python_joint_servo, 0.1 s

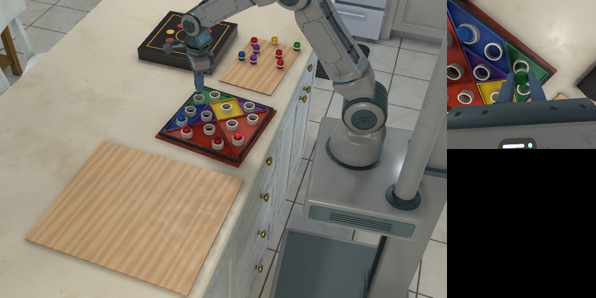R joints -1 28 -18 103 11 50 -51, 551 -105 75, 1 0 -100, 49 -87 0, 23. Torso joints 536. Base. Camera 143 1175 1096, 18 -70 -69, -97 -25 0
arm.servo_j([-0.024, 0.497, -0.306, 1.796, 0.193, 0.869, -0.884])
arm.gripper.move(0.023)
torso.move(0.536)
base.move(0.000, 0.000, 0.000)

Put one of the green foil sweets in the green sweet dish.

arm.servo_j([-0.024, 0.504, -0.302, 1.799, 0.198, 0.857, -0.885])
arm.gripper.move(0.020)
